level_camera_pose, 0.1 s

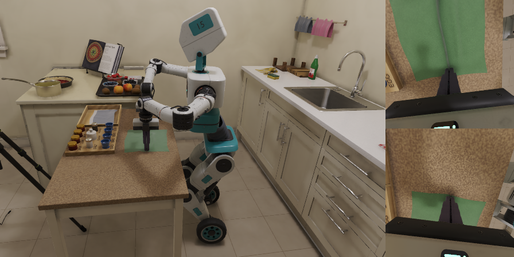R -246 729 1477, 0 100 0, 99 0 13, 2. L -215 729 1241, 0 100 0, 99 0 13, 2. Base. Camera 744, 2 44 90, 100 -4 0
R439682619500600500599500513002 L446682560500600500599500513002 B500500500

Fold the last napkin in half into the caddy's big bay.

R439680619500600500599500513000 L446680560500600500599500513000
